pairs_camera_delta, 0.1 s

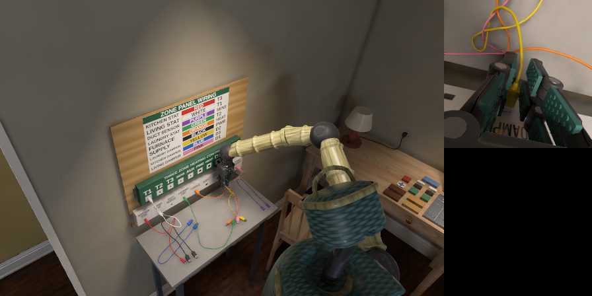R 7 189 1670, -10 74 67, -77 37 -52, 15. Camera 1332, 5 -78 -63

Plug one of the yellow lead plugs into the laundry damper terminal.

position x=-3 y=-3 z=+2 rotation rx=+0.4 ry=-0.1 rz=+0.1 grip=-15
